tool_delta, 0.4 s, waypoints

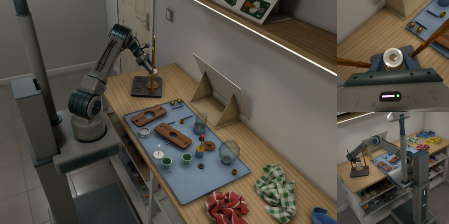R -47 879 1520, 66 74 -15, -22 0 -98, 57. Base. Camera 1024, 4 63 78, 100 -7 0

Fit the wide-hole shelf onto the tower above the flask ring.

R499500496500500500526 B500500500
